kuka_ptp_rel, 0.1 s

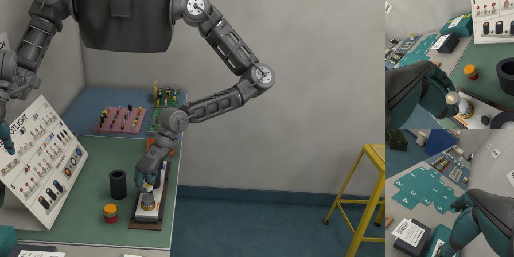R joints 45 12 -24 85 14 -88 22, 679 -162 1163, 0 0 -100, 100 0 0, 96, tips 15 -12 123, 21 106 124, 4 106 125, -13 107 122. L joints 23 49 -59 114 29 -49 27, 434 131 937, -1 0 -100, -82 58 1, 26, tips 15 -25 124, 24 -66 126, 6 -67 125, -10 -42 56. Torso joints 529. Base. Camera 1300 267 1626, -88 0 -48, -3 100 5

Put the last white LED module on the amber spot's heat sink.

L: PTP_REL {A1 -0.16, A2 -0.24, A3 -0.11, A4 -0.45, A5 -0.25, A6 0.34, A7 -0.04}
L: GRIP(11.3)
